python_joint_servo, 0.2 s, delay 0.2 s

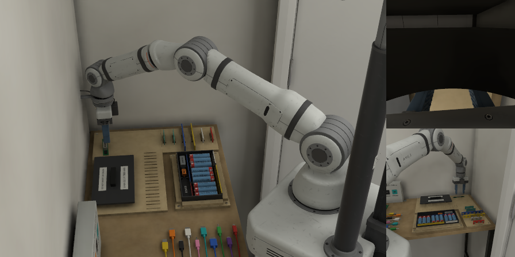R joints -6 66 53 0 61 -42, 779 73 48, -1 1 -100, 74 -67 -1, 48. Torso joints 526. Base. Camera -361 1096 1102, 50 -65 -56, -79 -61 0
arm.servo_j([-0.099, 1.151, 0.923, 0.007, 1.072, -0.735])
arm.gripper.move(0.048)
torso.move(0.526)
base.move(0.000, 0.000, 0.000)

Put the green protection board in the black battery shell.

arm.servo_j([-0.102, 1.182, 0.868, 0.004, 1.096, -0.737])
